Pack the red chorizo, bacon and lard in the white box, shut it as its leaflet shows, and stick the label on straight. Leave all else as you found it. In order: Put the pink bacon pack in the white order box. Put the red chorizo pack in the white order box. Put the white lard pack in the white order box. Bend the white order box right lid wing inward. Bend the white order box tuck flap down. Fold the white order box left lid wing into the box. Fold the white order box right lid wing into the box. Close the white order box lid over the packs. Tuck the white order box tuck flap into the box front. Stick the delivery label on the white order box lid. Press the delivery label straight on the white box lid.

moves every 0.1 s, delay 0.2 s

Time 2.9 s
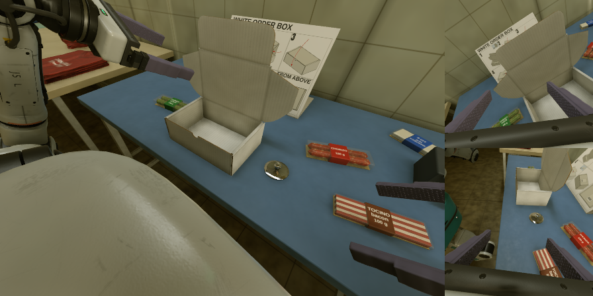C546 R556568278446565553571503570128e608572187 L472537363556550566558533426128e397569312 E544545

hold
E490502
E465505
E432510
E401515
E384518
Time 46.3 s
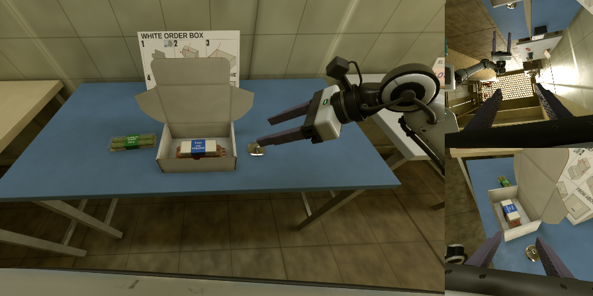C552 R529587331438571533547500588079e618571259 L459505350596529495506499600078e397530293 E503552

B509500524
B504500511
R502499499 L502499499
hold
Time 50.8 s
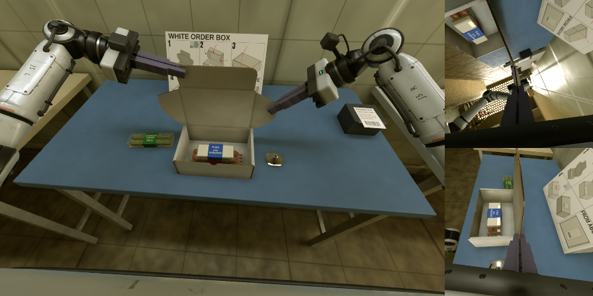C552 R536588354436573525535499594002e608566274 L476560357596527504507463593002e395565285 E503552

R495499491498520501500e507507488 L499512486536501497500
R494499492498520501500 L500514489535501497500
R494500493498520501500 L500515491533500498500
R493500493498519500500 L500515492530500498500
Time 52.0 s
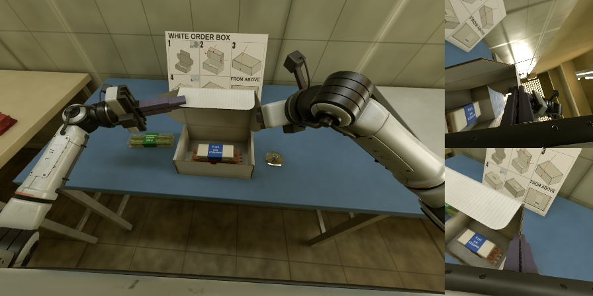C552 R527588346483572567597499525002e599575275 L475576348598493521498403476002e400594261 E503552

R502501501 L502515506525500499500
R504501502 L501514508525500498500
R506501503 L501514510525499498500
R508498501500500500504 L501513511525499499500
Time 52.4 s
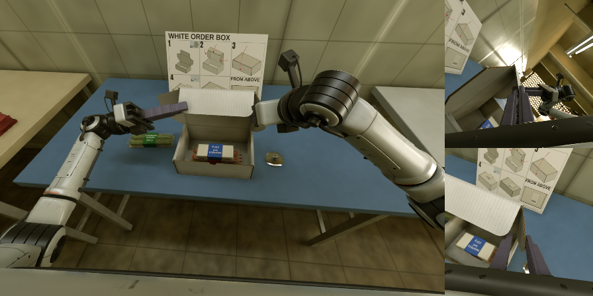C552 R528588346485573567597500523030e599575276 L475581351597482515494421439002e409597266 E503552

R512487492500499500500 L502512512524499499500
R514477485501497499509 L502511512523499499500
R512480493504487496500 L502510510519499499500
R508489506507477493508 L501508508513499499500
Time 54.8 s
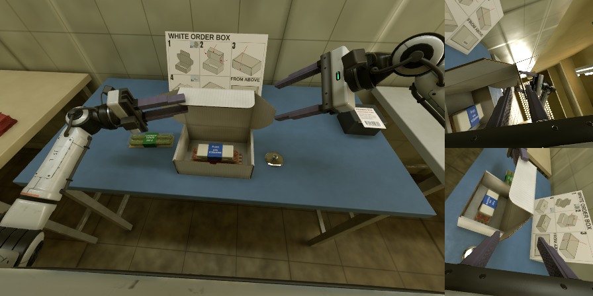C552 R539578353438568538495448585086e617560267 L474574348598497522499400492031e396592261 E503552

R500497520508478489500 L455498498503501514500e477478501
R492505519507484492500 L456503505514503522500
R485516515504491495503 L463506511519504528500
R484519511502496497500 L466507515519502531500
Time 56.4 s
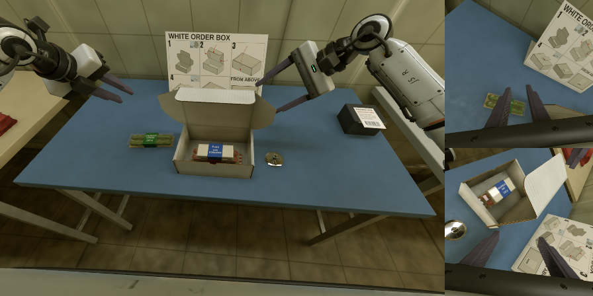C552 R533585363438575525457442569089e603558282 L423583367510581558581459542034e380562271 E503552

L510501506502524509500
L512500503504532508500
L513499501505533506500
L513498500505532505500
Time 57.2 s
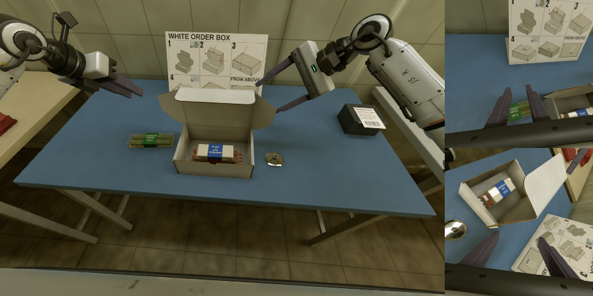C552 R533585363438575525457442569089e603558282 L432583370533578553594477475034e380560272 E503552

L511498498506528502500
L511497498506528501500
L511498497506528500500
L511498496507529500500
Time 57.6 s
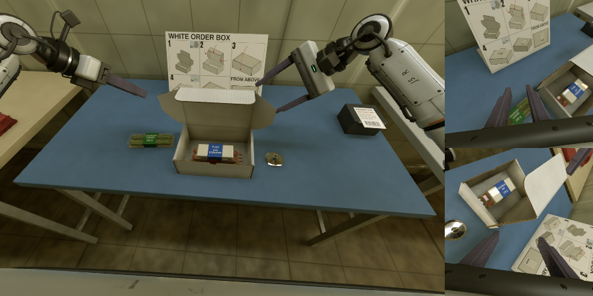C552 R533585363438575525457442569089e603558282 L437582369552575541575483436034e382560275 E503552

L510498496507529500500
L510498496507530499500
L511498495507530499500
L510498495507529499500
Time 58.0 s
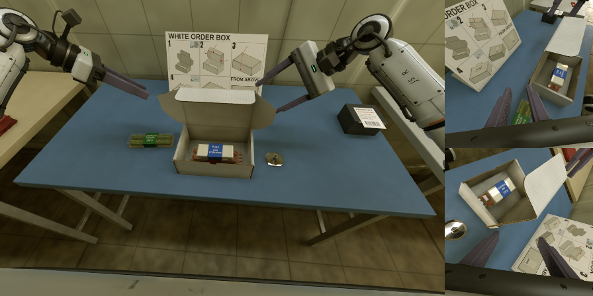C552 R533585363438575525457442569089e603558282 L441581367567571521540490409034e388559282 E503552

L508498495506528498500
L507498496505523498500
L505499497504516499500
L502500499502508500500
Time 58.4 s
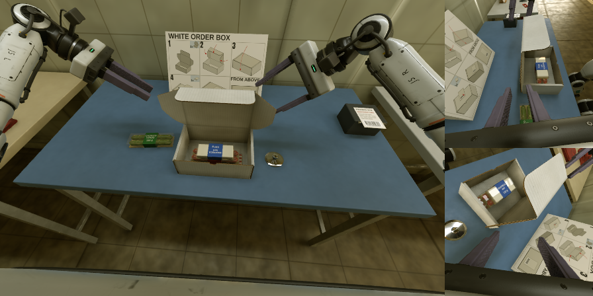C552 R533585363438575525457442569089e603558281 L445580365574567498499498400034e399552293 E503552

hold
hold
L499500500500500500500
hold
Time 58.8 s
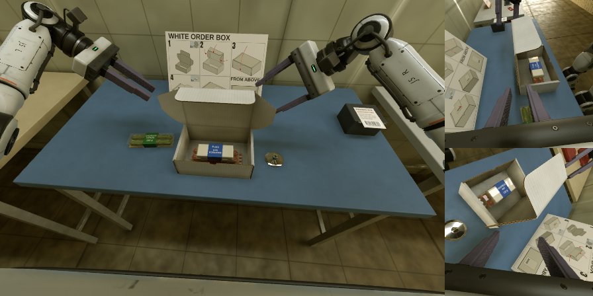C552 R533585363438575525457442569089e603558282 L446580365574567494492500400034e402550295 E503552

L500500500
L501501500500500500496
R499500500 L506505500
R499500499 L511510499500500500490
R499500499 L515514499
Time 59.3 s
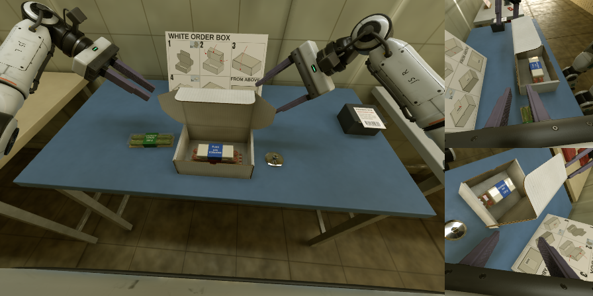C552 R533585363438575525457442569089e603558282 L446580365574567494492500400034e403550295 E503552

R499500499501500500500 L517515500500501500496
R498500499 L515513500
R499500499 L512511499
L506506499
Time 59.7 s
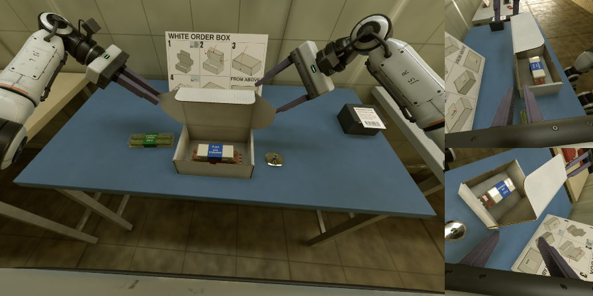C552 R532585363438574526457441569089e604559281 L453586364574567493491500400020e404555295 E503552

hold
hold
L500500500500500500480
hold
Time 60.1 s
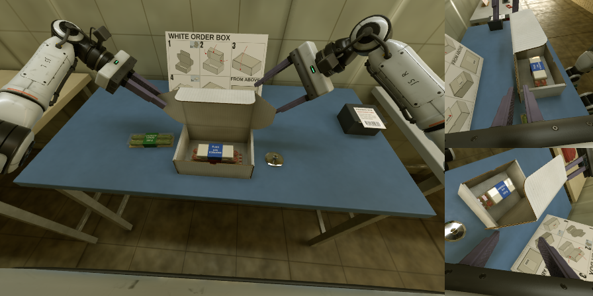C552 R532585363438574526457441569089e604559281 L455588364574567493491500400020e404556295 E503552

hold
hold
hold
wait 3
R500500499 L500500498500496500500
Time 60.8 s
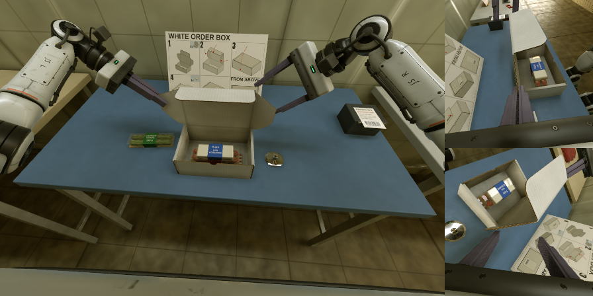C552 R532585363438574526457441569089e604559281 L455588364574567493491500400002e404556295 E503552

R499500498 L500501496500491500500
R499500497 L500501493500484500500
L500501491500479500500e468525465
R499500498 L501501489499475500500e468522461
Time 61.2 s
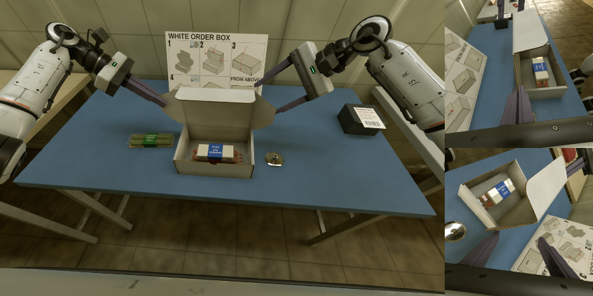C552 R532585362438574526457441569089e604559281 L455588363574567504505501400002e396562288 E503552

L502502488499473500500e470514461
R499500498 L504502488499472500500e473507463
R498500496 L505502488498472500500e479502470
R497500495 L507502489498473500500
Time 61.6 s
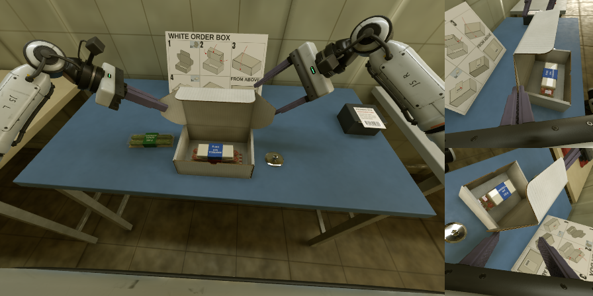C552 R531584361438574526457441569089e604559281 L456588358567566534544501410002e383569270 E503552

R496500494 L508502490498473501500
R495500492500504500500 L509502491498473501500
R494501491500508500500 L510503492498473500500
R492501492500511500500 L510502494498476500500
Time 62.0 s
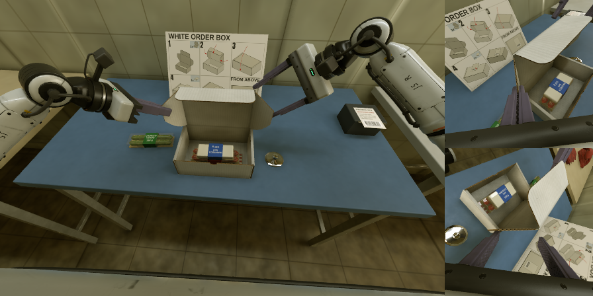C552 R529584358440575528460441570089e606560279 L460588353544566561581501441002e379570263 E503552

R491500493500514501500 L508502496498481500500
R489500494500514501500 L505502498498490500500
R488499495500512501500
R486499496
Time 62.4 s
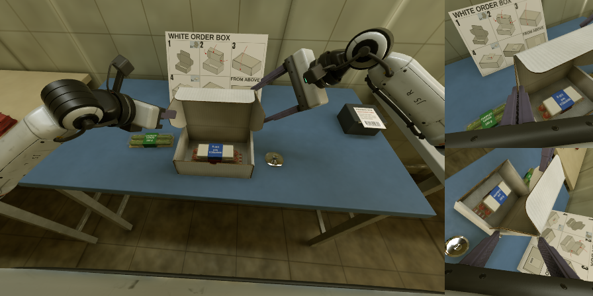C552 R526585355446574539473441576089e609561276 L462588351528566570593500462002e385575268 E503552

R487500497499502500500 L501502500498500500513
R492500499
hold
hold
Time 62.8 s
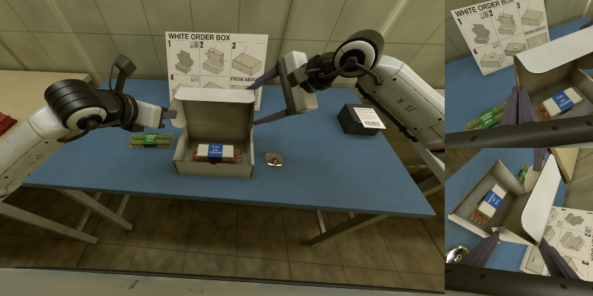C552 R522584354448575542478441578090e607561277 L463588351528566570593500462002e386575268 E503552

hold
hold
L501500500500501500515
R499500501 L505499498500504500500
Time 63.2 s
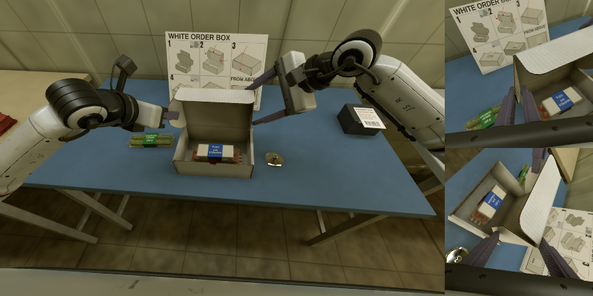C552 R521584354448575541478441578090e607561277 L463589351528567569592500462025e386575269 E503552

L508499496500506500507
R498500500 L510499496501506500500
L511499495500506500507
L511500495500508500500
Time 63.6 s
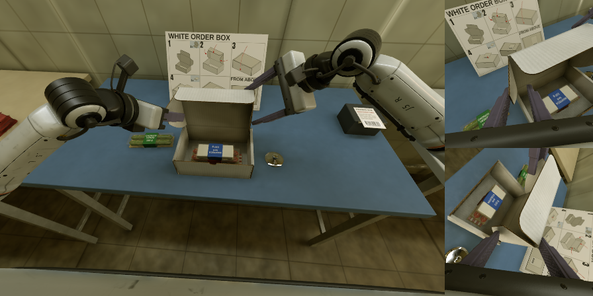C552 R521584354448575541478441578090e607561278 L466588350533567567590500456038e386575269 E503552

R498501500 L511500496500510500500
L510500496500511500500
R498501500501500500500 L509500496500511499500
R497501497504500500500 L507501494501512499500
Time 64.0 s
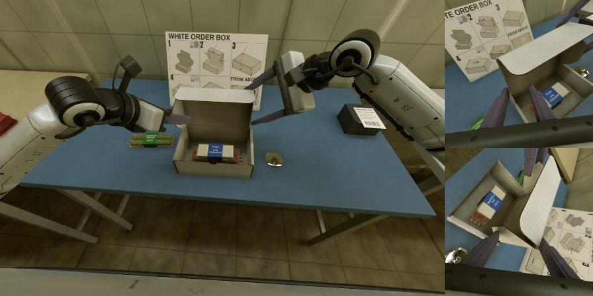C552 R521584354448575541478441578090e606562278 L470588348541567562583501444045e385574269 E503552

R496502493508500500500 L505503491501513498500
R494503489512500499500 L503506488502516498500
R491505486516500499500 L502509485503519497500
R491507483518498499500 L500511485503520496500
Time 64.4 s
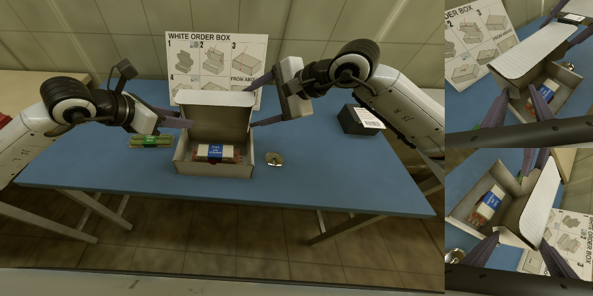C552 R519585351449570550477433571090e609564274 L472590344554565553570500428045e380572264 E503552

R492509482519496499500 L498512485503521496500
R493510483519491498500 L496513486502522496500
R495511484519487497500 L495514487502523496500
R497513485519486496500 L494515488502523495500
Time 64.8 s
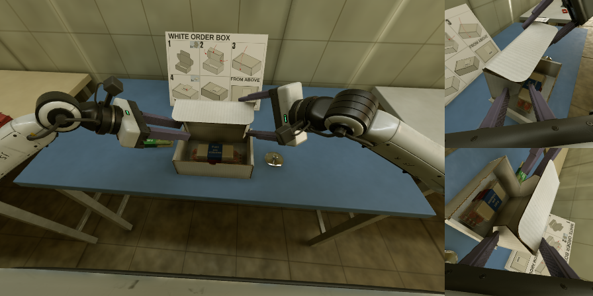C552 R516588344446554565473416547090e615570263 L471595337572560535544500410045e375569257 E503552

R500514484518486495500 L493516488501523495500
R501514486516487494500 L493516489501521495500
R502513489515489493500 L494515492501519496500
R502511493511492494500 L495513494500515497500
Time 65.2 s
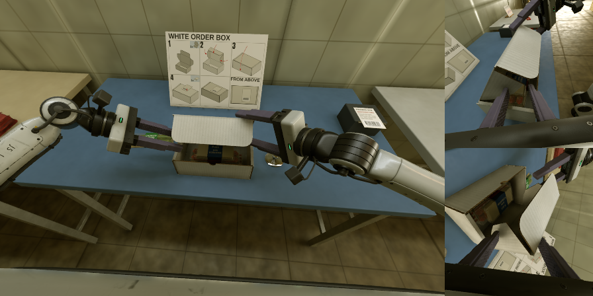C552 R515593338435539565460409515090e621571252 L468602333584553511513500401045e378574258 E503552

R502508495507494496500 L497509496500511498500
R504504498504497498500 L496504498500506500500
R508501499 L494501499
R510501499 L492500500
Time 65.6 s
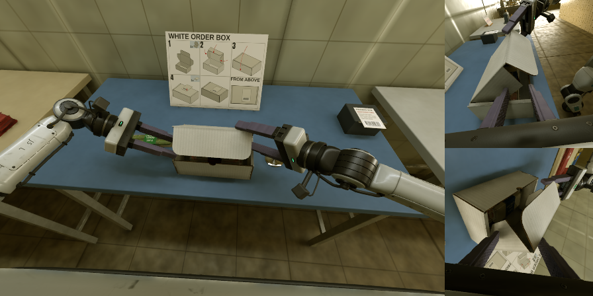C552 R517596336432535564454411500090e624569249 L465605331587550497496500400045e383577262 E503552

R509500499 L490500500
R506500500 L484496497
L481490495500500501512
L491478500501500503500
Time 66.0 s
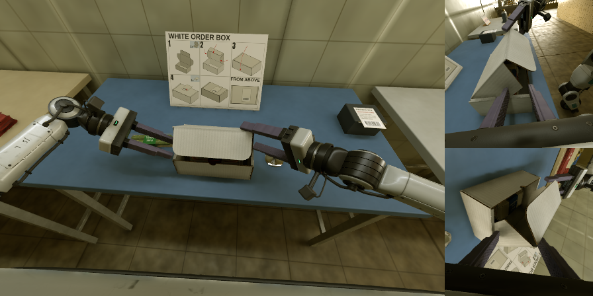C552 R520596335432535564454411500090e626567247 L460605331586550497496500400045e381575261 E503552

L506467506501499506530
L523464509501499509500
L536470508501500511536
L546482503501501512500
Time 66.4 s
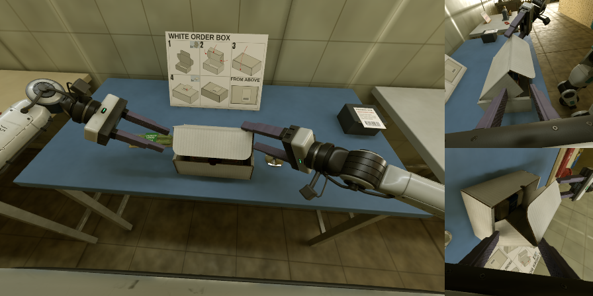C552 R520596335432535564454411500090e626567247 L462592332582557498497501400074e380569265 E503552

L551493498501502512503
L549498495501502511500
L544498495501502509500
L533498495501502507500
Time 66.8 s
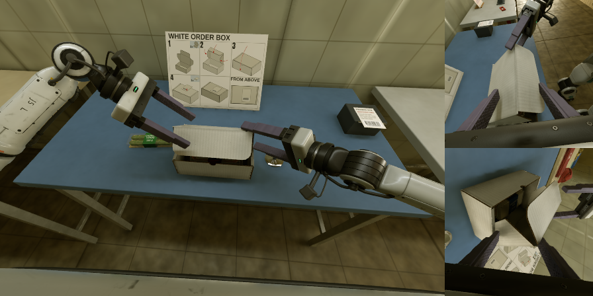C552 R520596335432535564454411500090e626567247 L483588332570571497494502400092e391567280 E503552

L522498496501501505500
L511499498
hold
hold
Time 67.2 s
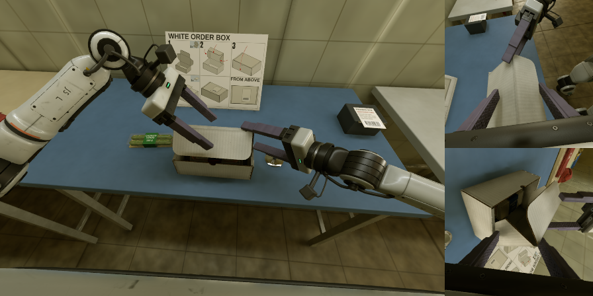C552 R520596335432535564454411500090e626567247 L494587330564577497492502400092e399565288 E503552

hold
L498511501503501499489
L497521502506501499481
L498519502510501499500
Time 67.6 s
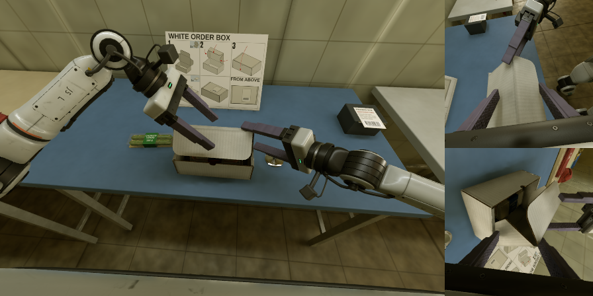C552 R520596335432535564454411500090e626567247 L494589330564577498492504400092e398566286 E503552

L500512503515500499474
L500510502517500499500e489512483
L500509501517500499494e488512481
L500509502517500498500
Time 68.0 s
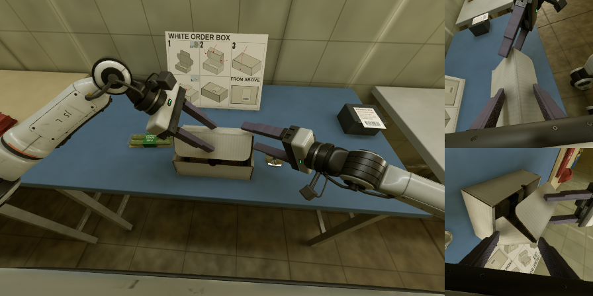C552 R520596335432535564454411500089e626567247 L493595331566574513491524403066e393571280 E503552

L500510501516500498500
L500511500514500499500
L500510500512500500500
L500507500507500500500
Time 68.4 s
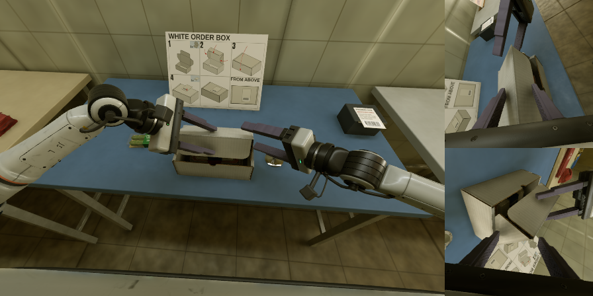C552 R520596335432535564454411500089e626567247 L493598332568567530492547412060e388575272 E503552

hold
hold
R510495496 L499507498497500501497
R523490491500500500497 L499512495494500501494
